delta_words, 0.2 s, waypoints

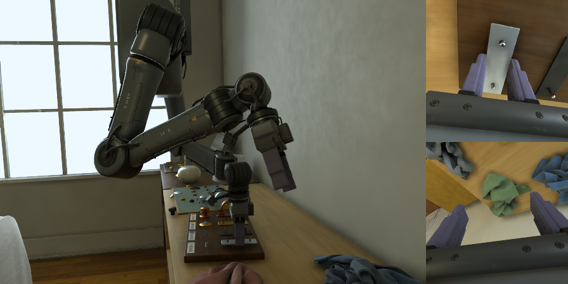R 139 149 649, 24 90 -37, 34 27 90, 94. L 70 403 1001, 0 100 0, -3 0 100, 33. Base. Camera 448, 0 9 100, 100 3 0

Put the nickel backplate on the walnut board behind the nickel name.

R tipaway 0 L down 5 close 33
